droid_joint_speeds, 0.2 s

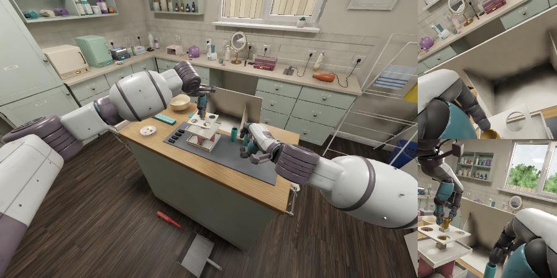R joints 48 62 -55 140 8 -61 88, 575 -131 212, 43 36 -83, 90 -8 44, 20, tips 24 30 133, 25 86 135, 9 55 93. L joints 84 32 -71 93 48 -73 48, 802 34 217, 3 -2 -100, -98 20 -3, 17, tips 21 -32 153, 23 -85 155, 9 -55 83. Torso joints 553. Base. Head 0 43. Camera 132 0 648, 73 0 -68, 0 -100 0

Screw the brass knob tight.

[0.00, 0.00, 0.00, 0.00, 0.00, 0.00, 0.00, 0.83, 0.000, 0.000, 0.000, 0.000, 0.000, 0.000, 0.000, 0.000, 0.000, 0.00, 0.00, 0.00, 0.00, 0.00, 0.00, 0.00, 0.86, -0.001, -0.007, 0.000, 0.000, 0.006, 0.000, 0.000, 0.001, 0.008, 0.000, 0.000, 0.000, 0.00, 0.00, 0.00]
